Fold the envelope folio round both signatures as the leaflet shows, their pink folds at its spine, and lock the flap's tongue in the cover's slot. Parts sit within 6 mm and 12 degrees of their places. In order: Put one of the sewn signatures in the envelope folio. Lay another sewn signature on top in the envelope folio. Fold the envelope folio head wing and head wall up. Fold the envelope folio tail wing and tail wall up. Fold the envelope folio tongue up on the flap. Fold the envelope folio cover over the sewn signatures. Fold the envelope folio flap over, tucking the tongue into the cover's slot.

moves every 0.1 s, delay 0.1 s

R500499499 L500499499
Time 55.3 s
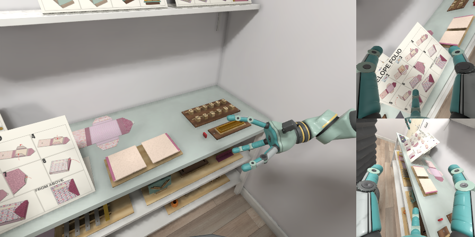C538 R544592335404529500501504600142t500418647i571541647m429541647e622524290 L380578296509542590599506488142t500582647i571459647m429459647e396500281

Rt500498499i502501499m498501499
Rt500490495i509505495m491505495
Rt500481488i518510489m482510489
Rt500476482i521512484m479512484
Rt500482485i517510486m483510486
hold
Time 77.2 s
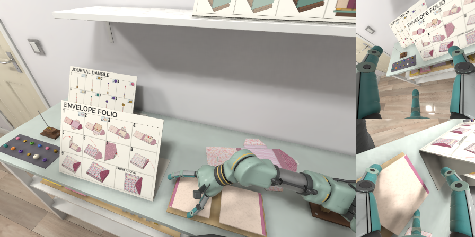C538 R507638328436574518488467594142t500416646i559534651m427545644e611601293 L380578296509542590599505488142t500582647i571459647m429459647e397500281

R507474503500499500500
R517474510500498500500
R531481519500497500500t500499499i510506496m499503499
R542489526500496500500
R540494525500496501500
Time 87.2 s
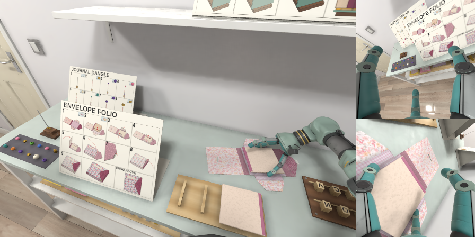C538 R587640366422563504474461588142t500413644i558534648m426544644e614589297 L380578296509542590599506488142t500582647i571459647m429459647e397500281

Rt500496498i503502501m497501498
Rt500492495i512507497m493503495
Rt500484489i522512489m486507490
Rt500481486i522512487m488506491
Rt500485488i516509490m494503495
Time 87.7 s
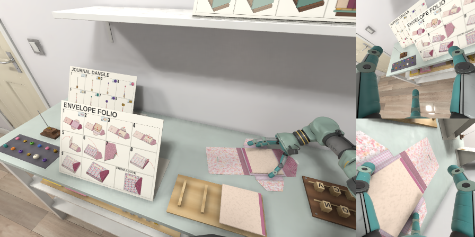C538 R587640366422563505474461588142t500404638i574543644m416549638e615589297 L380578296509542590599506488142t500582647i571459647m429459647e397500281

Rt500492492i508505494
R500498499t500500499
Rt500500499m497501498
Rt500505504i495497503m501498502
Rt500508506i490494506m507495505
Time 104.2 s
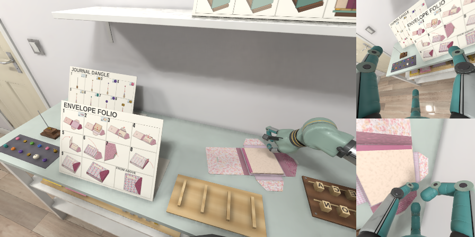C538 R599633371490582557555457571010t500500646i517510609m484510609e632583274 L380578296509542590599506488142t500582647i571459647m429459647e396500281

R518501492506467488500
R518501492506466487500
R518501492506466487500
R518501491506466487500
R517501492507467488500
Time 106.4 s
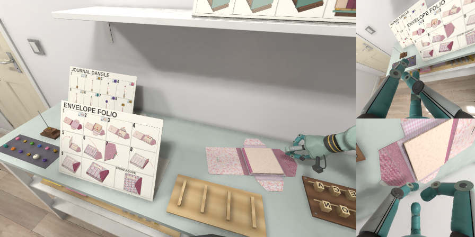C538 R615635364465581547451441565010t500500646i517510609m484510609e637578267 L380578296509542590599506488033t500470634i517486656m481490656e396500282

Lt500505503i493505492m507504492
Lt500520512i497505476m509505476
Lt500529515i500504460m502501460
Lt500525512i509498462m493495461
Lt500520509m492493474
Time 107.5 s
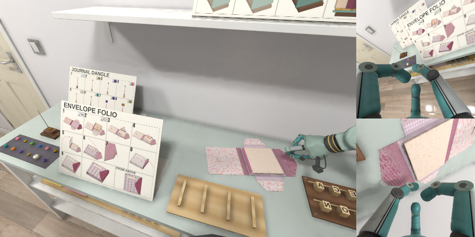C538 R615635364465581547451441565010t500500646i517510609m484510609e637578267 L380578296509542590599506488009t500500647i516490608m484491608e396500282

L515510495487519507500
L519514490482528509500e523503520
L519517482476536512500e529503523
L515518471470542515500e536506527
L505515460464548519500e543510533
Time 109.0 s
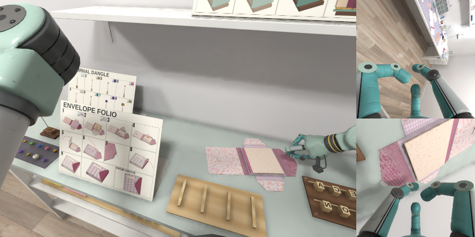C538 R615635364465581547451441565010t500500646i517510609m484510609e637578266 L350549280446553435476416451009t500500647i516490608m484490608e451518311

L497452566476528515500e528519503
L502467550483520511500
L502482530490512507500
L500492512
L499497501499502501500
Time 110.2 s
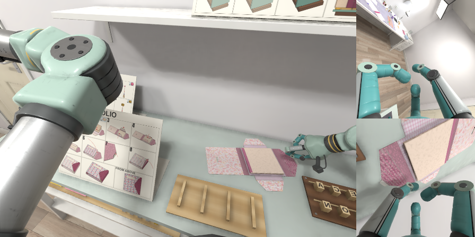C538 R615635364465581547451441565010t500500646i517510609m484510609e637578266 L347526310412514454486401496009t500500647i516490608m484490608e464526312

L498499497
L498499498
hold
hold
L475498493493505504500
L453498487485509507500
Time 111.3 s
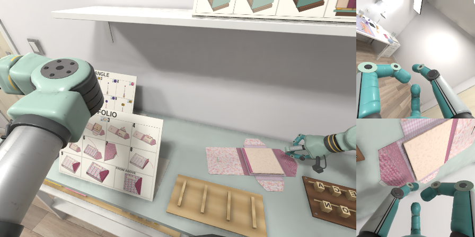C538 R615635364465581547451441565010t500500646i517510609m484510609e637578266 L326526307405493471499404526009t500500647i516490608m484490608e451537317

L489504507480513503500
L494506510479513503500
L499508512478513503500
L505508514476513503500
L511508516475513504500e499549498
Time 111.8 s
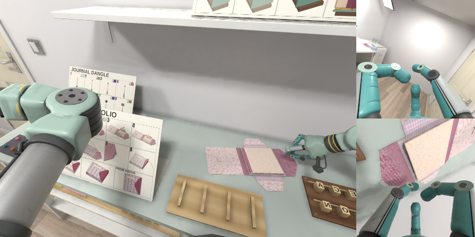C538 R615635364465581547451441565010t500500646i517510609m484510609e637578266 L322528312402481496513418556009t500500647i516490608m484490608e447553319

L519510520472513507500e502557495
L525512522470514509500e502561491
L531513524469514511500
L535513523469513513500
L537514522470512516500
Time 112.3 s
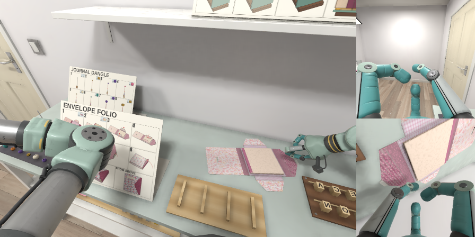C538 R615635364465581547451441565010t500500646i517510609m484510609e637578266 L332533323407476528536454581009t500500647i516490608m484490608e448578316

L538514520471511519500
L538513517472511522500
L538513516474510524500
L536512514476510525500
L536512513477510526500
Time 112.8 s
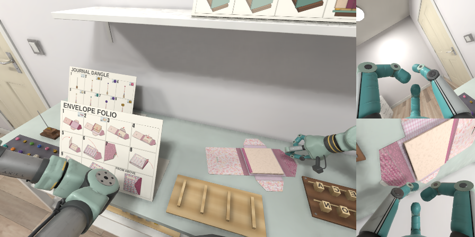C538 R615635364465581547451441565010t500500646i517510609m484510609e637578266 L349539333421470554555504583009t500500647i516490608m484490608e446607304

L535512512478510528500
L535512511479510529500
L534513510481511530500
L534514510482512530500
L534516509483513530500
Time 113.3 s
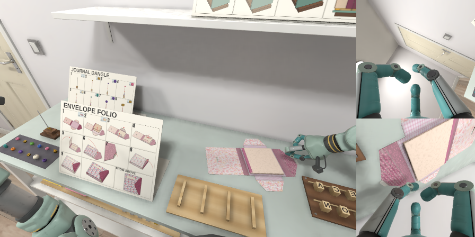C538 R615635364465581547451441565010t500500646i517510609m484510609e637578266 L370546341450464579550562560009t500500647i516490608m484490608e431628282

L534516508483514530500
L534518507484514530500
L531518505485514528500
L520512503490510519500
L508504500
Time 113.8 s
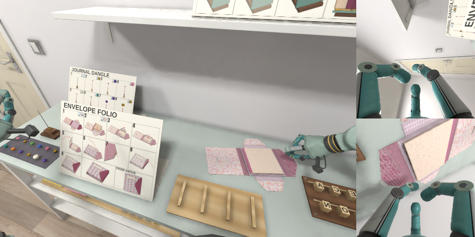C538 R615635364465581547451441565010t500500646i517510609m484510609e637578266 L388556346485473595521593530009t500500647i516490608m484490608e407633258

hold
hold
hold
hold
hold
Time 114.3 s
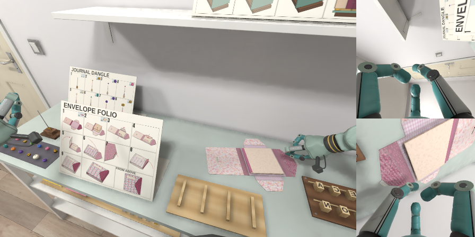C538 R615635364465581547451441565010t500500646i517510609m484510609e637578266 L391557347491476597515595526009t500500647i516490608m484490608e402632254

L498497498
L498497499
hold
hold
hold
L511508499495506511500
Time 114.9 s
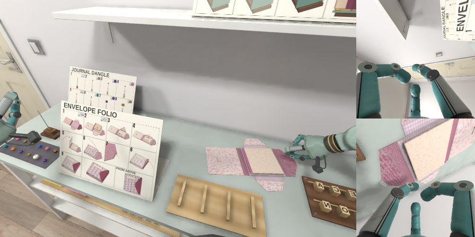C538 R615635364465581547451441565010t500500646i517510609m484510609e637578266 L390557347491475597515595526009t500500647i516490608m484490608e401632255

L524518500489512522500e461484472
L531525499486515528500
L531526498486516529500
L530527496486517530500
L529527494487518530500
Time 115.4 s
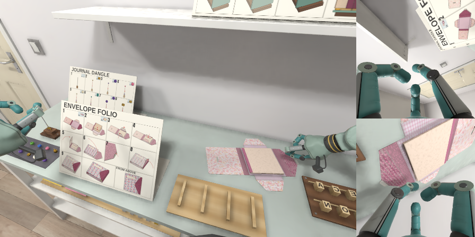C538 R615635364465581547451441565010t500500646i517510609m484510609e637578267 L403567347516494599482598509009t500500647i516490608m484490608e385624244

L527527491488518530500e459454483
L526526489490518530500e466455490
L525525486492519530500e471455494
L525523484493520530500e475456498
L525522482495521529500e480460502
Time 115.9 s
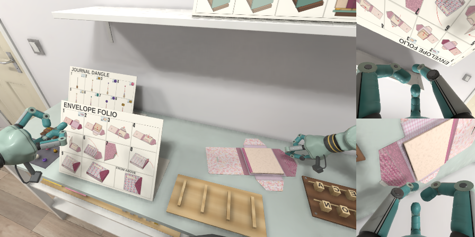C538 R615635364465581547451441565010t500500646i517510609m484510609e637578267 L416580343538522590442581505009t500500647i516490608m484490608e367602236

L525521481497522529500e485467505
L526519480500524528500e491476509
L528516480502526526500
L530514479504527524500
L530511480506526522500
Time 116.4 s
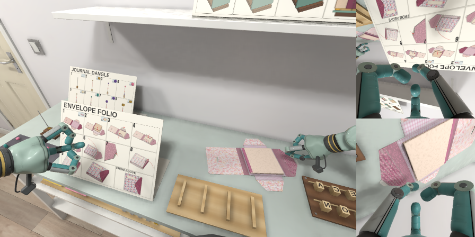C538 R615635364465581547451441565010t500500646i517510609m484510609e637578267 L430592333553548570417543534009t500500647i516490608m484490608e360588238

L520506486505518515500
L509502493
hold
hold
hold
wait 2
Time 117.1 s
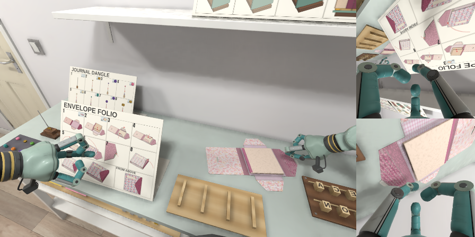C538 R615635364465581547451441565010t500500646i517510609m484510609e637578267 L437594328558554561419527553009t500500647i516490608m484490608e360587242

L501500500
hold
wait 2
R499498499
R497498500500499500500 B500499499
R493498502 B499498496
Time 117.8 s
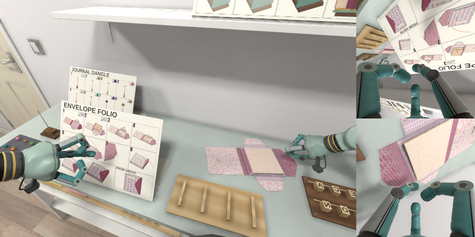C538 R615635364465581547451441565010t500500646i517510609m484510609e637578267 L438595329558554561419527553009t500500647i516490608m484490608e360588242

R489499505500498500500 B499497494
R486499507 B498496492
R482499510500498500500 B498494489
R477499512501497500500 B498493486
R474499514501496500500 B497492485
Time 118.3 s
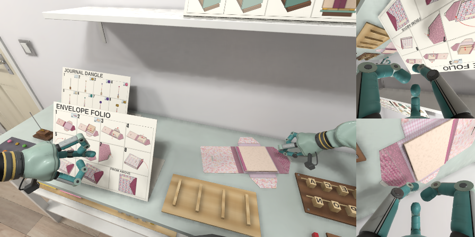C538 R609635368463581545449442563010t500500646i517510609m484510609e634581271 L438595329558553561419527553009t500500647i516490608m484490608e360588242

R470499516500496500500 B496491483
R467498516500496500500 B496491481
R464498517500496500500 B496490479
R461498517500495500500 B496489479
R459498518500495500500 B496489478
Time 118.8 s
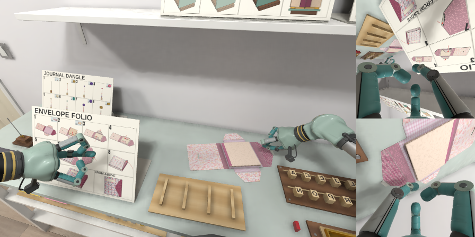C538 R594635376460581543445441559010t500500646i517510609m484510609e627586281 L438595328558554561419527553009t500500647i516490608m484490608e360588241

R458499518500495500500 B496489477
R457498517501495500500 B496488476
R456498516501495500500 B495488477
R457498515500495500500 B495488477
R457498514500495500500 B496489477
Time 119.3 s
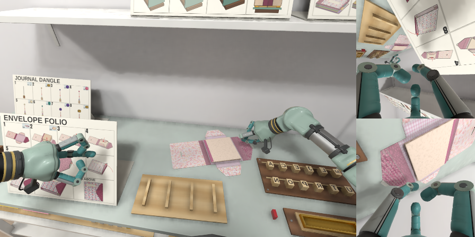C538 R575635384457581540440441555010t500500646i517510609m484510609e618591292 L438595328558554561419527553009t500500647i516490608m484490608e361588242

R459498513500495500500 B496489478
R460499512500495500500 B496489480
R463498510500496500500 B496490481
R466498509501496500500 B496491482
R469498507501496500500 B497492484
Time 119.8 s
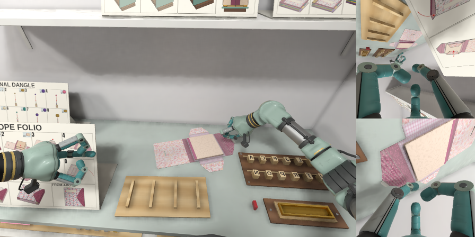C538 R554635391453581536436441550010t500500646i517510609m484510609e605593304 L438595328558554561419527553009t500500647i516490608m484490608e360587241

R472498506500497500500 B498493486
R477499505500498500500 B498494488
R481499504500498500500 B498495491
R486498502 B499497493
R491497501500499500500 B499498495
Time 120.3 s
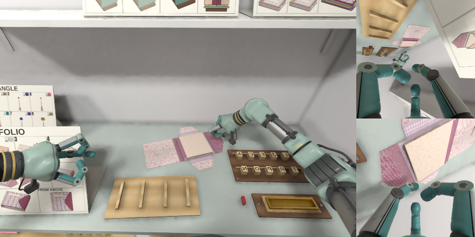C538 R542635394452581533434441546010t500500646i517510609m484510609e597593309 L438595328558554561419527553009t500500647i516490608m484490608e360587241

R495499501
R496499502500499500500 B500499499
R494499501 B500498497
R489499501500498500500 B500497494
R485499500 B501496492
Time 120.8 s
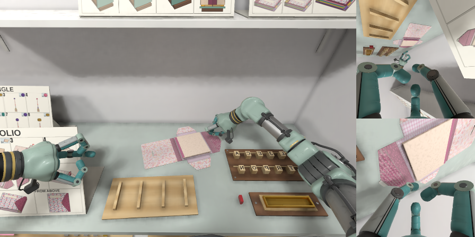C538 R539635395451581533433441545010t500500646i517510609m484510609e594593311 L438595328558553561420527553009t500500647i516490608m484490608e361587241

R480498500501497500500 B501494489
R475498501501497500500 B501492486
R471498501500496500500 B501491484
R466498501500496500500 B501490483
R462499500500496500500 B501490481
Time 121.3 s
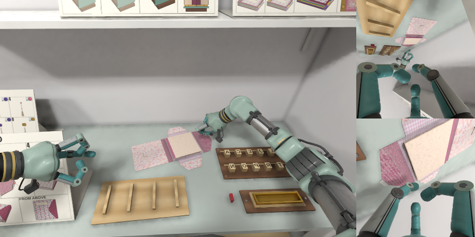C538 R527635396450581530430441542010t500500646i517510609m484510609e587593314 L438595328558554561419527553009t500500647i516490608m484490608e360587241

R460499499500496500500 B501489480
R457498498500495500500 B501488479
R456498498500495501500 B501487478
R455499497500495501500 B501487477
R455499496501495500500 B501487476
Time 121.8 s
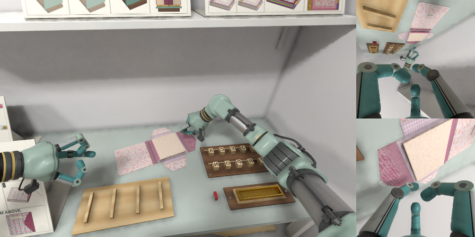C538 R507635396447581526428441536010t500500646i517510609m484510609e572592319 L438595328558554561419527553009t500500647i516490608m484490608e360587240

R454498495501495500500 B501487476
R455498494500495500500 B501487477
R456498494500495500500 B501488478
R458498493500495500500 B501488479
R460498493500495500500 B501489480
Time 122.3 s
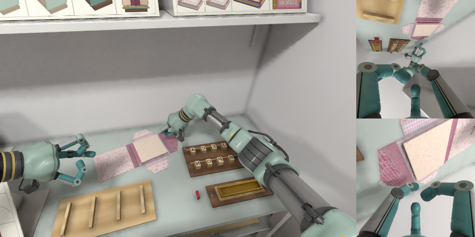C538 R485635395445581521425441530010t500500646i517510609m484510609e555591322 L438595328558554561419527553009t500500647i516490608m484490608e360587240

R464498492500495500500 B501490481
R467498493501496500500 B501491483
R471498493501497500500 B501491485
R475498493500497500500 B501492487
R481498493 B501494489
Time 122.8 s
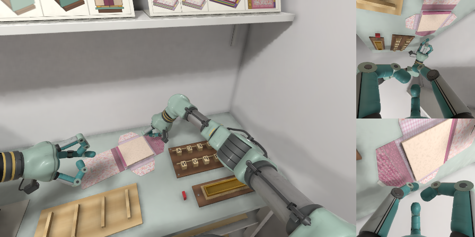C538 R468635392444581518423441524010t500500646i517510609m484510609e541588323 L438595328558554561419527553009t500500647i516490608m484490608e361587241

R485498494500498500500 B501496492
R490498496 B500497494
R494498497
hold
hold
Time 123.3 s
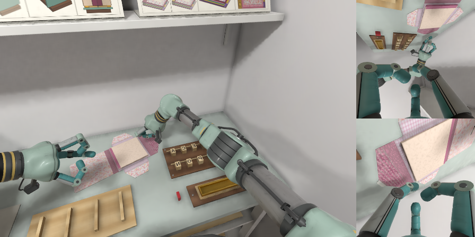C538 R462635391444581516422442523010t500500646i517510609m484510609e534585322 L438595328558553561420527553009t500500647i516490608m484490608e361587242

R501498498
hold
hold
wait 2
R502504498e496503500 L501504499e501507502
R502512498e496511500 L501512499e501515502
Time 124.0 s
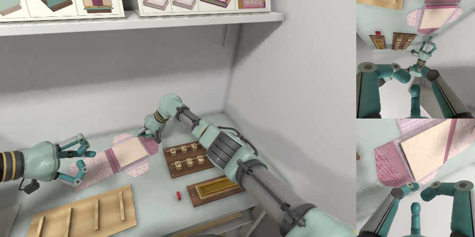C538 R462635391444581516422441523010t500500646i517510609m484510609e534585322 L438595328558553561420527553009t500500647i516490608m484490608e361587242

R502520498e495519499 L501521499e501523501
R501522498e495522499 L501523499e501525501
R501519498e496521500 L501520499e500524502
R501512498e497513501 L501512498e501517503
Le501507503
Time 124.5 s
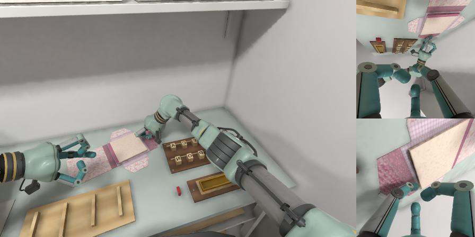C538 R462636391444581516422442523010t500500646i517510609m484510609e534584322 L438595328558553561420527553009t500500647i516490608m484490608e361587242

L501498499
hold
hold
hold
L503513517503499501500
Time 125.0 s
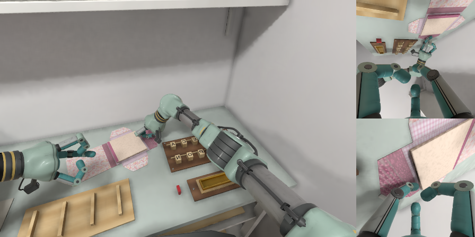C538 R462635391444581516422442523010t500500646i517510609m484510609e534585322 L438595328558553561420527553009t500500647i516490608m484490608e361587242

L504526536506498502500
L506536549507497503500
L507536553507495505500e536547532
L508535554505494506500e539542536
L508533555502493508500e541533540
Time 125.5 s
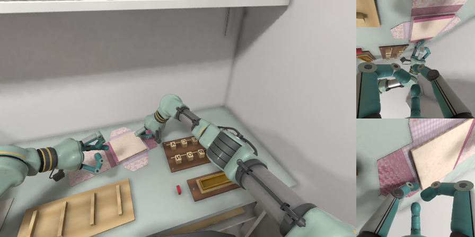C538 R462635391444581516422442523010t500500646i517510609m484510609e534585322 L440608347553550568416519551009t500500647i516490608m484490608e371603251

L506530557499492509500e540522545
L503527559497492511500e538511549
L497525559494493512500e535499552
L489522559490494513500e532487554
L480518558487496512500e529475556
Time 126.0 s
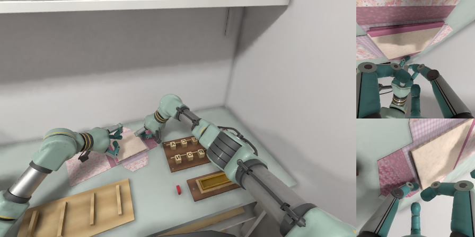C538 R462635391444581516422442523010t500500646i517510609m484510609e534585322 L440623375537561570409507542009t500500647i516490608m484490608e389612272

R502498497500501500500 L473514556486497511500e529467556
R504500497500504499500 L470508549487499509500e528464551
R507503497499508498500 L470504542488500508500
R508505497499508497500 L473501534490501506500
R507506498 L478499526491501505500
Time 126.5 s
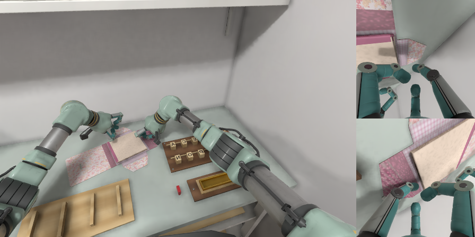C539 R462636390446582519423443527010t500500646i517510609m484510609e536587321 L429630398526578557408501539009t500500647i516490608m484490608e402598295

R505508499 L482500520493502504500
R504510500 L489509512495501503500
R504512499t500499501 L494519506
R503510499 L498521501
L500514500
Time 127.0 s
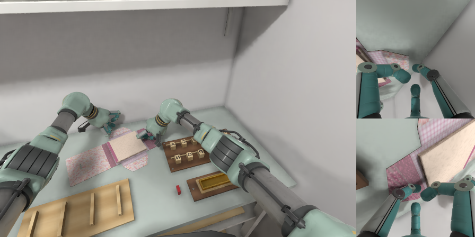C538 R464640391448583520423444530014t500506643i517510609m484510609e536588322 L420636408522585548409501541009t500500647i516490608m484490608e414584309

L500506499
Rt500492505
Rt500491505 L501502498
R501507499t500490506
Rt500489506 Lt500502501
Rt500488507 L502501496
Rt500487507 L505500493t500503501
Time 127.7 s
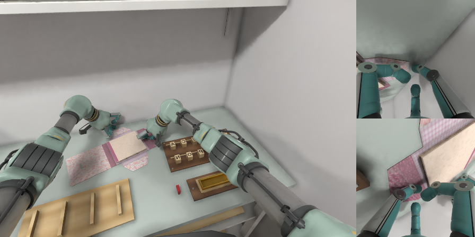C538 R464640392448583520423444530014t500507643i517510609m484510609e535588322 L420638409522585549409500541010t500499646i516490608m484490608e416583310

Rt500486508 L506500490
Rt500485508 L506500489
Rt500484508 L505500491
Rt500483509 L503500495500501500500
Rt500482509 L501499497t500498499
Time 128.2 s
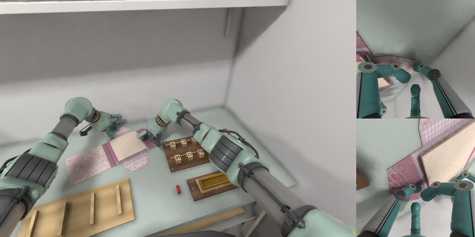C538 R464640392448583520423444530014t500507643i517510609m484510609e535588322 L423638406522585549409500541011t500502648i516490608m484490608e412589306

Rt500481509 L500497498
Rt500480509 L500494498t500496499
Rt500479509 L501491498t500496498
Rt500478510 L501492498t500495498
Rt500477510 Lt500495497
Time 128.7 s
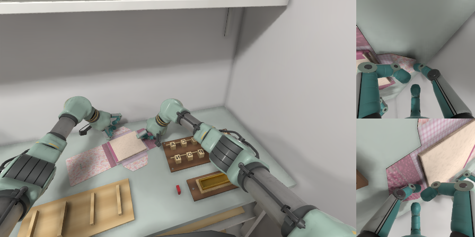C538 R464639392447582521423443530013t500505644i517510609m484510609e536588322 L423636405522585548409500542011t500503648i516490608m484490608e411589306

Rt500476510 Lt500495497
Rt500475510 Lt500495497
Rt500474510 Lt500494497
Rt500474511 L501498498
L502495498t500494497
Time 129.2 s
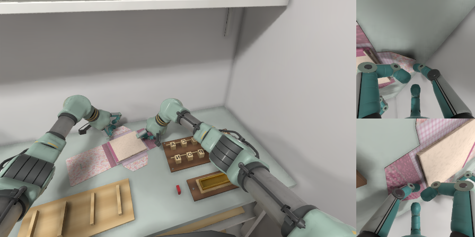C538 R464639392447582521423443530011t500503645i517510609m484510609e536588322 L423635405522585549409500542010t500502648i516490608m484490608e411588306

Rt500474511 L502491496t500494496
Rt500473510 L504488494t500494496
L505488492499499500500
Rt500473510 L507489490t500494496
Rt500472510 L508490488
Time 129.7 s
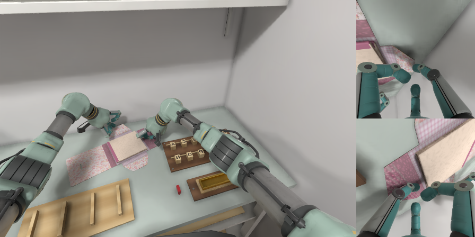C538 R464639392447582521423443530011t500502646i517510609m484510609e536588322 L423632404522585549409500542009t500500647i516490608m484490608e409589305

L510493487
L510495486
Rt500471510 L511498486
L511500486t500499500
L510502486
